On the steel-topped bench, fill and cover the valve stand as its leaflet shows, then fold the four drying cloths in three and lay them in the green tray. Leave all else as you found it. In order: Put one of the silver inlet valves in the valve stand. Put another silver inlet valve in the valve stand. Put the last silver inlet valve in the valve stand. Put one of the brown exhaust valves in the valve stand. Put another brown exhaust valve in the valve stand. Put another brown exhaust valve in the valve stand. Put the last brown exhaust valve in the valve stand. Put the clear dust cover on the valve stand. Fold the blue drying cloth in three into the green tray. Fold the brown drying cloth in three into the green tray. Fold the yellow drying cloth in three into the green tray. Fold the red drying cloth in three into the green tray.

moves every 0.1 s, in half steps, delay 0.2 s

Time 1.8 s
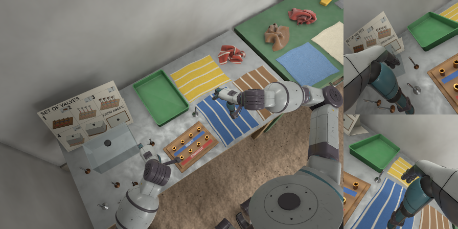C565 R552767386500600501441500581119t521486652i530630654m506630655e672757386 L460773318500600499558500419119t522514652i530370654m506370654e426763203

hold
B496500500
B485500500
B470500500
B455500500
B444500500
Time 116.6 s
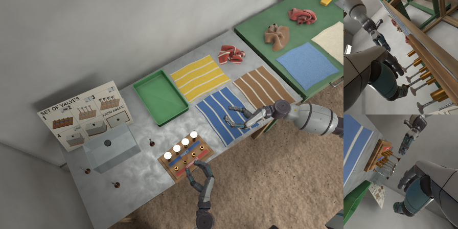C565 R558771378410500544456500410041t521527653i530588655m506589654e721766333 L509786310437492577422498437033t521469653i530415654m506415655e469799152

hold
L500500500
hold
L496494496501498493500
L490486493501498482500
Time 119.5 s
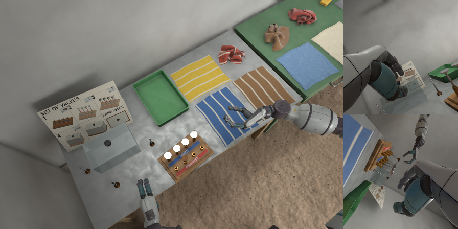C565 R558771378410500544456500410041t521527653i530588655m506589654e721766333 L452769285475559577531580449033t521469653i530415654m506415655e477792120

L449516486518490462500
L449516486518488462500
L449516486518490462500
L449518489520490460500
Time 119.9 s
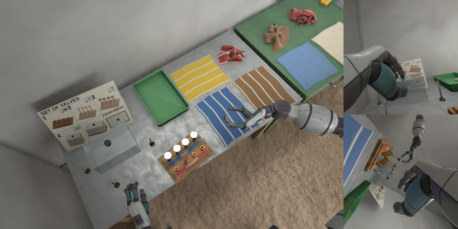C565 R558771378410500544456500410041t521527653i530588655m506589654e721766333 L442772283486554583555574462033t521469653i530415654m506415655e483803122

L450518487520490460500
L450518487520490460500
L450516487518490462500e524544524
L450516487518490462500e524542527
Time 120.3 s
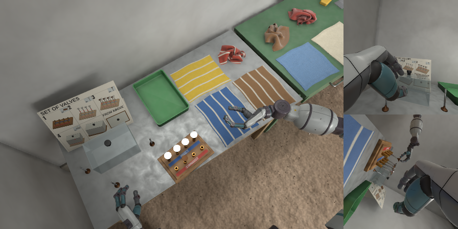C565 R558771378410500544456500410041t521527653i530588655m506589654e721766333 L432775280494545589576560475033t521469653i530415654m506415655e489813126

L450518487518490462500e524542530
L450522487520490463500e527544532
L450532490521488462500e531550537
L450542493521488462500e537554542
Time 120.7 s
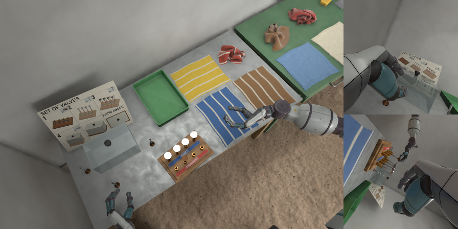C565 R558771378410500544456500410041t521527653i530588655m506589654e721766333 L422778278499533594591540487033t521469653i530415654m506415655e493821131

L453554496523488463500e544560549
L453562499524488465500
L458568506523488469500
L462562513518490473500
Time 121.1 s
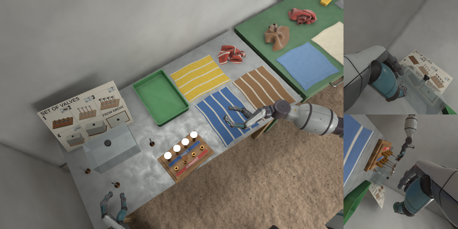C565 R558771378410500544456500410041t521527653i530588655m506589654e721766333 L413788277499518598599516498033t521469653i530415654m506415655e501832139

L473554527513492482500
L483542537508494489500
L492534540
L496524535503498497500
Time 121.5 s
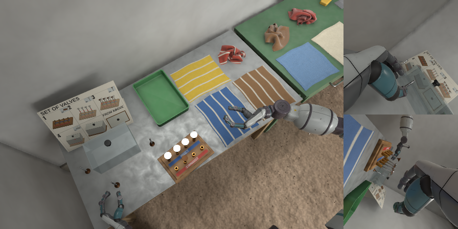C565 R558771378410500544456500410041t521527653i530588655m506589654e721766333 L406798282496508600600501504033t521469653i530415654m506415655e507839151

L497518528
L500512520
L499504510
hold
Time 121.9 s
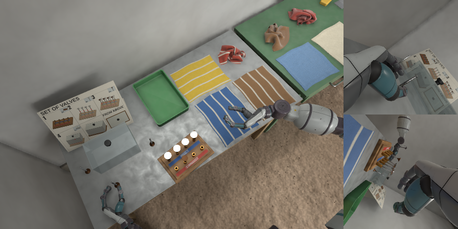C565 R558771378410500544456500410041t521527653i530588655m506589654e721766333 L406802288495507600600500505033t521469653i530415654m506415655e508841158

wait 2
L500502503t500496500i500503500m500504500
L500502508t500498500i500501500m500501500
L499502513t500494499i500503499m500502499
L500502514t500498500i500501500m500502500
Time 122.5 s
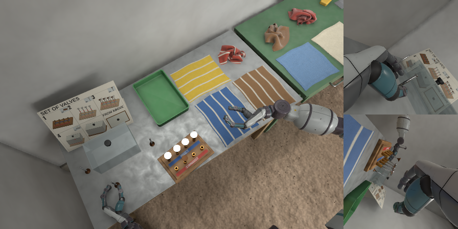C565 R558771378410500544456500410041t521527653i530588655m506589654e721766333 L406803289495507600600500505030t521467653i530417654m506417655e508842159

L501502513m500502500
L500500511t500496499i500503500m500502500
L500500508t500500501i500501500
L499500507t500499500
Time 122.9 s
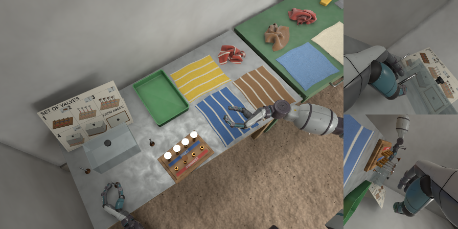C565 R558771378410500544456500410041t521527653i530588655m506589654e721766333 L406803291495507600600500505026t521465653i530418654m506419655e508842161

Lt500496499i500502499m500503499
Lt500501500i500500501m499500500
hold
Li500499501m500499501
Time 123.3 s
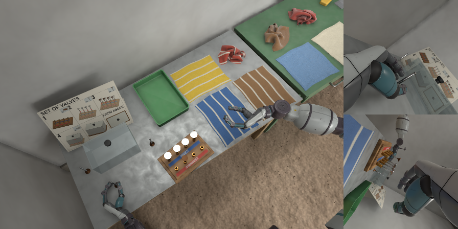C565 R558771378410500544456500410041t521527653i530588655m506589654e721766333 L405803292495507600600500505021t522462653i530420654m506420654e508842162

hold
Lt500497500i500505499m500503500
Lt500495500i500506500m500506500
Lt500495500
Lt500496500i500505500m500505500
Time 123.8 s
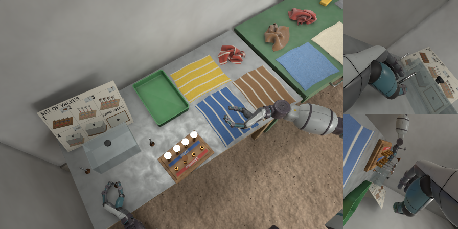C565 R558771378410500544456500410041t521527653i530588655m506589654e721766333 L405803292495507600600500505019t521462653i530423655m506422655e508842162

Lt500496500i500506500m500506500
Lt500496500i500506500
Lt500496500i500506500m500506500
Lt500496500i500506500m500506500
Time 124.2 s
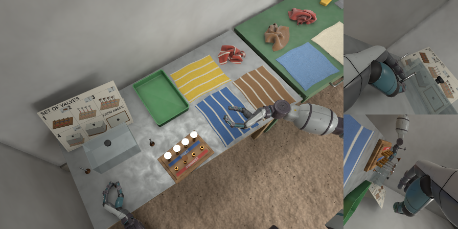C565 R558771378410500544456500410041t521527653i530588655m506589654e721766333 L405803292495507600600500505007t522457653i530429655m506429655e508842162

Lt500499499i500502499m500501499
Lt500494498i500504498m500501499
Lt501489496i499505497m500501498
Lt501487496i499507497m500503498
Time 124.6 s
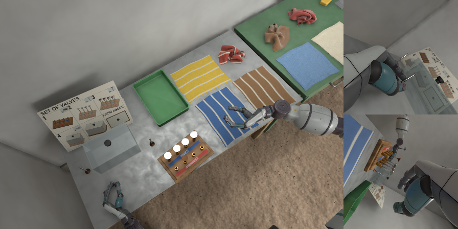C565 R558771378410500544456500410041t521527653i530588655m506589654e721766333 L405803292495507600600500505005t521457653i530432655m506431655e508842162

hold
hold
L500488500
L500472500
L503452500499500501500
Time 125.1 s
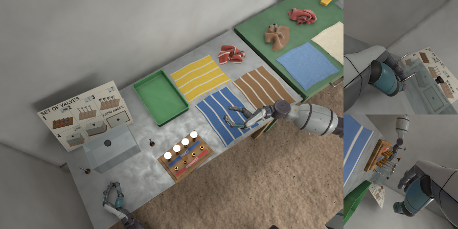C565 R558771378410500544456500410041t521527653i530588655m506589654e721766333 L405803292495507600600500505003t521455653i529432654m505431654e508842162

L504438501496502504500e473482501
L508424503492504511500e458470489
L510420504486506523500
L516434504480508531500
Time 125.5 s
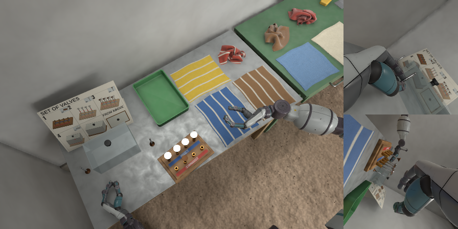C565 R558771378410500544456500410041t521527653i530588655m506589654e721766333 L406793292495509600600502505003t521455653i529432654m505431654e503839163

L518450507477510534500
L520464508476512535500
L520466508476512535500
L521466507477512537500
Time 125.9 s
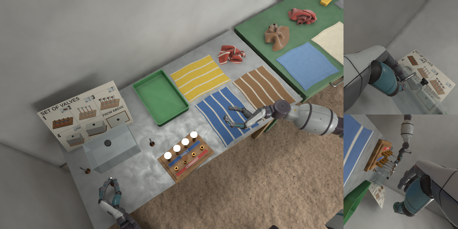C565 R558771378410500544456500410041t521527653i530588655m506589654e721766333 L409782294497522598597523497003t521455653i529432654m505431654e492829155

L523466508477512537500
L525468508477512537500
L528468508477510537500
L538474513477510537500e460436469
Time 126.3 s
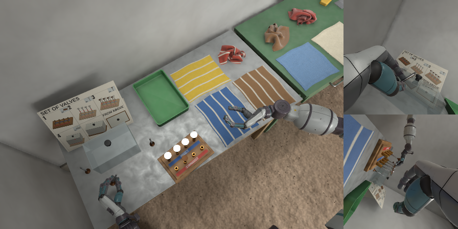C565 R558771378410500544456500410041t521527653i530588655m506589654e721766333 L414776295497537593588545484003t521455653i529432654m505431654e482816147

L551478517479510538500
L565482520480512540500
L575486521482512538500
L576486522482510538500
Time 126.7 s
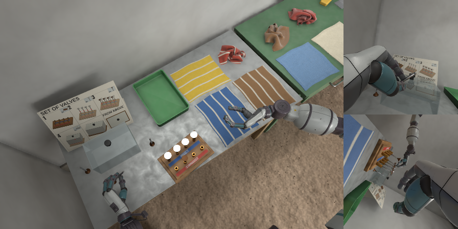C565 R558771378410500544456500410041t521527653i530588655m506589654e721766333 L422771298492550586572563471003t521455653i529432654m505431654e476806142

L578488524483510540500
L578488524483510540500
L579490522483510540500
L579488522483510540500e477464506
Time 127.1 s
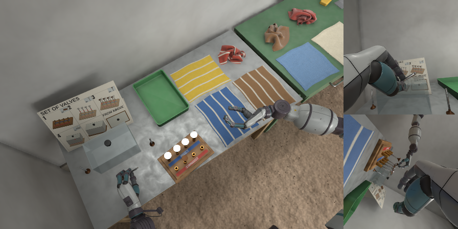C565 R558771378410500544456500410041t521527653i530588655m506589654e721766333 L437769302482557581550576458003t521455653i529432654m505431654e474802142

L581490524483512540500e476464510
L582492525483510540500e480472517
L584496527485510541500
L585496528487510541500
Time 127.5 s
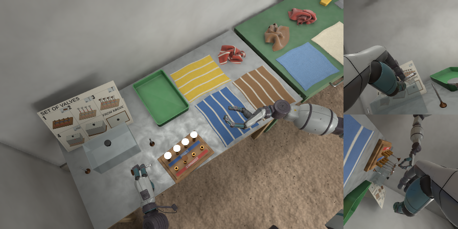C565 R558771378410500544456500410041t521527653i530588655m506589654e721767333 L452767307471560575525580446003t521455653i529432654m505431654e470797145

L586500529487510541500
L586502529489510542500
L586502529489510542500
L586502529490510541500
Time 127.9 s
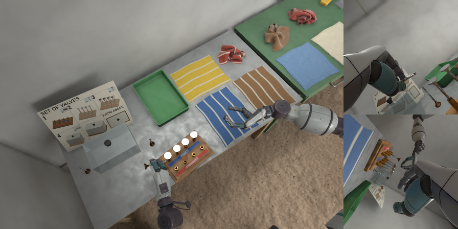C565 R558771378410500544456500410041t521527653i530588655m506589654e721766333 L469767313458556571498578438003t521455653i529432654m505431654e468797153

L586502529490508541500e490494552
L584504530489508542500e490492555
L582504528489508542500e490492555
L574508525490510541500e496494552
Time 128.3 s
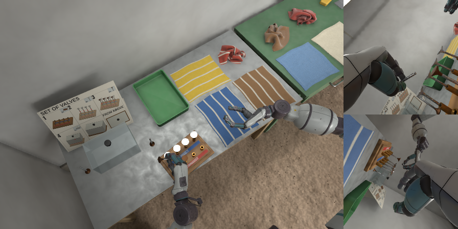C565 R558771378410500544456500410041t521527653i530588655m506589654e721766333 L486767318446547570472569433003t521455653i529432654m505431654e467797163

L564512524492510542500
L551518520493508544500
L542522517494508542500
L535524515494508542500
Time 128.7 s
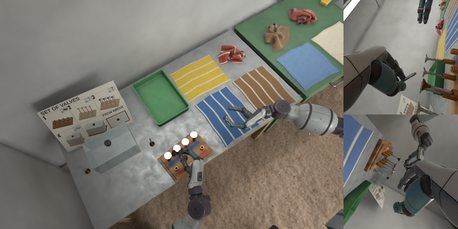C565 R558771378410500544456500410041t521527653i530588655m506589654e721766333 L499768324438534571449552431003t521455653i529432654m505431654e466797172

L533524515494508542500
L535524515496508544500
L534528514496508544500
L527532513496506538500e497492511
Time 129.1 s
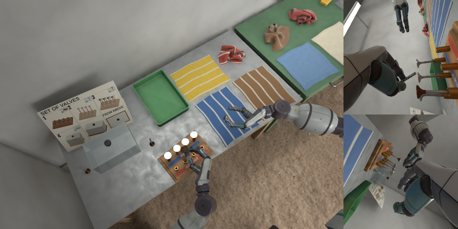C565 R558771378410500544456500410041t521527653i530588655m506589654e721766333 L507772327434517573433532433003t521455653i529432654m505431654e466796176

L520536511497506534500
L511540508497506528500
L506542506497504523500
L501536504497502517500
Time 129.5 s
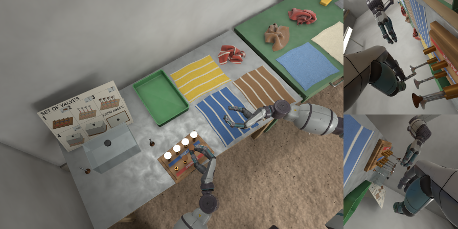C565 R558771378410500544456500410041t521527653i530588655m506589654e721766333 L512778330435500576425511435003t521455653i529432654m505431654e466796177

L501528501499502513500
L500514500
hold
L500500500
